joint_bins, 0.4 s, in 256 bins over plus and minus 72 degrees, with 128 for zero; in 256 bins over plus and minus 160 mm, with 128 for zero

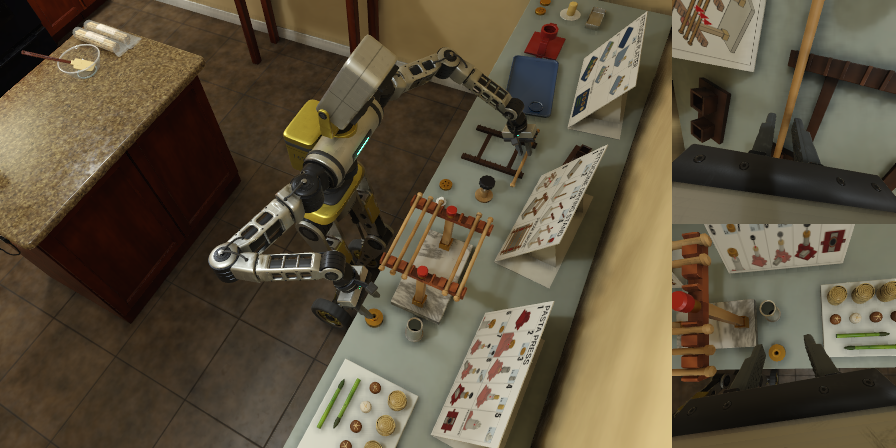R joints 90 108 -81 133 -91 70 17, 338 -389 262, 45 8 -89, 17 -98 0, 55. L joints 66 67 -90 70 -94 42 -85, 520 496 48, 40 1 -91, -91 0 -40, 23. Torso joints 457. Base. Camera 633 -856 1572, -33 42 -84, 87 49 -10

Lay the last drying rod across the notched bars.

128 128 128 128 128 128 128 126 124 123 128 120 131 124 124 54 128 128 128 128
